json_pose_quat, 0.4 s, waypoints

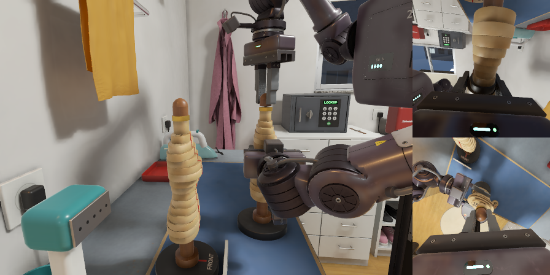R 479 -29 323, 0 0 -100, 20 -98 0, 24. L 470 -38 202, -35 -94 1, 94 -35 0, 55. Base. Camera 731 435 350, -23 -95 -21, -97 24 -2
{"right": {"position": [0.479, -0.029, 0.323], "rotation": [0.001, 0.995, 0.102, 0.000], "gripper": 0.024}, "left": {"position": [0.470, -0.038, 0.202], "rotation": [0.404, 0.580, 0.402, -0.582], "gripper": 0.055}, "base": [0.000, 0.000, 0.000]}

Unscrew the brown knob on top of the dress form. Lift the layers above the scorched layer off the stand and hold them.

{"right": {"position": [0.479, -0.029, 0.326], "rotation": [-0.001, 0.838, 0.546, 0.000], "gripper": 0.000}, "left": {"gripper": 0.045}}
